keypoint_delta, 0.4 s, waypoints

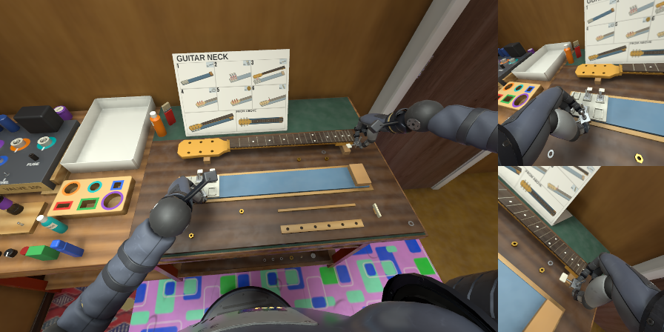R 370 530 485, 0 100 0, -24 0 97, 7, tips 15 31 124, 15 61 125, 7 44 63, -10 42 56, -21 41 51. L -141 552 296, 31 92 25, 63 0 -78, 6, tips 15 -32 125, 16 -63 125, 7 -44 65, -10 -42 58, -22 -41 53. Base. Head -9 54. Camera 1492, 0 81 59, 100 0 0

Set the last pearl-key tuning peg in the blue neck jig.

R395488450508499510493500487t501514496i502487496m500500500r500501500l500500500 L467491560505500437539500436t502486496i502513496m500500499r500499498l500500499 B500500500
